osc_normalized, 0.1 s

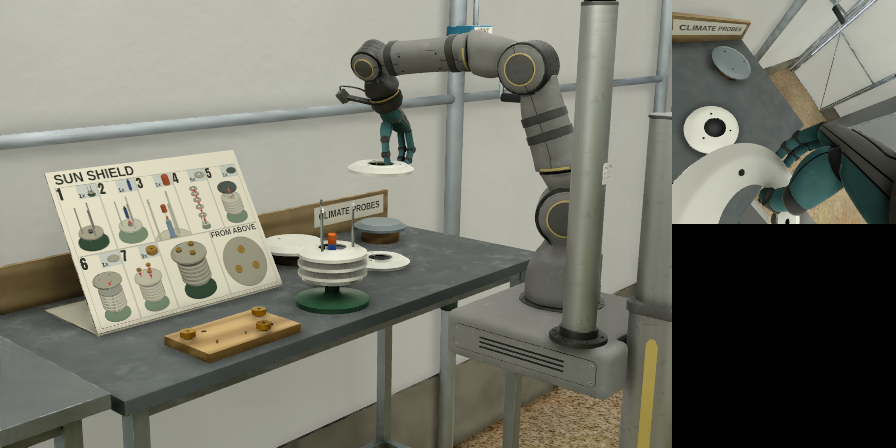R 438 20 1091, -9 16 -98, 4 -99 -16, 35, tips 13 16 104, 20 63 105, 6 63 105. Base. Camera -687 1350 1355, 68 -70 -22, -72 -70 0

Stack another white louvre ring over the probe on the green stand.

[0.007, 0.152, 0.016, -0.002, -0.001, 0.045, 0.52, 0.000, 0.000, 0.000, 0.000, 0.000, 0.000, 0.000, 0.000, 0.000, 0.000, 0.000, 0.000]
